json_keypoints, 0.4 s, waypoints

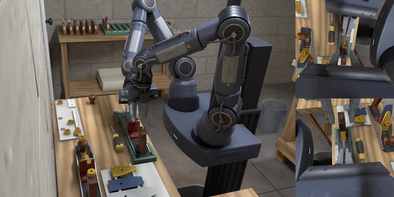R 351 14 955, 5 68 -73, 100 -3 4, 4. L 352 83 1023, 0 -8 -100, -100 -1 0, 34. Base. Camera 651 1018 1612, -29 -83 -47, -95 30 6
{"right": {"points": [345.6, -67.8, 1042.9, 338.9, 14.2, 954.8, 363.4, 13.6, 955.7]}, "left": {"points": [352.4, 92.6, 1142.4, 325.1, 82.2, 1022.9, 378.7, 82.8, 1022.7]}, "base": [0.0, 0.0, 0.000]}

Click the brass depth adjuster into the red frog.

{"right": {"points": [345.5, -64.7, 1036.8, 340.9, 17.4, 948.8, 361.3, 16.8, 949.6]}, "left": {"points": [352.5, 92.6, 1142.4, 325.2, 82.3, 1022.9, 378.8, 82.8, 1022.6]}}
